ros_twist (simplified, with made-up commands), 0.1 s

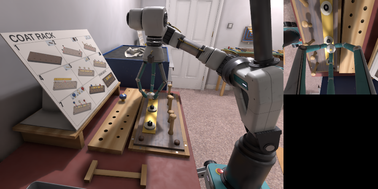R 517 21 90, 0 0 -100, 84 -54 0, 29, tips 0 -21 199, 19 11 199, -17 11 199. Base. Camera 485 605 362, 11 -90 -42, -99 -13 3

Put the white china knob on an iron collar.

twist: {linear: {x: -0.021, y: 0.033, z: -0.010}, angular: {x: 0.00, y: -0.02, z: 0.36}}
gripper: {position: 0.015}
thumb: {thumb_x: 0.000, thumb_y: 0.000, thumb_z: 0.000}
index: {index_x: 0.000, index_y: 0.000, index_z: 0.000}
middle: {middle_x: 0.000, middle_y: 0.000, middle_z: 0.000}
cmd_vel: {linear: {x: 0.000, y: 0.000}, angular: {z: 0.00}}
